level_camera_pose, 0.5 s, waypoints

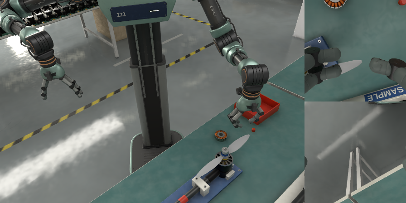R -431 573 783, 0 100 0, 100 0 4, 126, tips 0 -75 146, 12 74 147, -12 74 147. L 302 714 681, 0 100 0, 98 0 20, 33, tips 0 26 130, 12 -25 131, -12 -24 130. Base. Camera 868, -6 64 77, 100 10 0
R392643446500600500600500504126t500500500i500500500m500500500 L575679420500600500598500520033t500500500i500500500m500500500 B500500500

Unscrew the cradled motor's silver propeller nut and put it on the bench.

L556674399500600500568500427033m500500501
